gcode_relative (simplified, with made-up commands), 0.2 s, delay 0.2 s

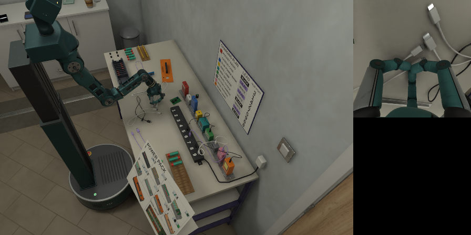R 494 38 1, -10 -14 -99, -99 11 8, 3, tips 0 -12 137, 5 3 132, -10 6 137. Base. Camera 221 -1145 1298, 22 60 -77, 94 -34 1

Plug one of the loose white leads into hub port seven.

G91 G1 X0.1 Y-0.6 Z12.3 A0.0 B0.0 C0.0 S0.7
M100 (index) -2.4 -1.7 0.0
